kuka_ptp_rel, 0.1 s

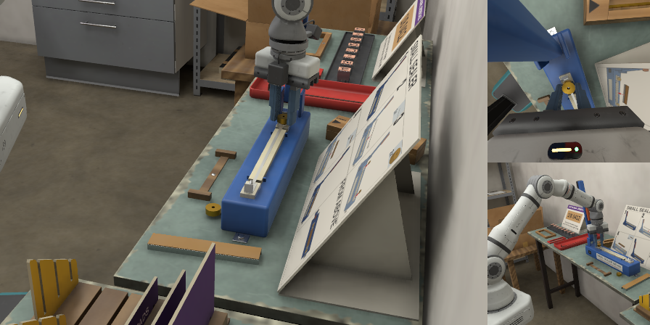R joints 7 45 76 0 59 -61, 702 -77 84, 0 0 -100, 81 -59 0, 25. Torso joints 443. Base. Camera 506 -1198 592, 10 88 -47, 100 -9 4

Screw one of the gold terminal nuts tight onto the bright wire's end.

PTP_REL {A1 0.03, A2 0.02, A3 0.01, A4 -0.02, A5 -0.16, A6 -7.83}
GRIP(39.5)
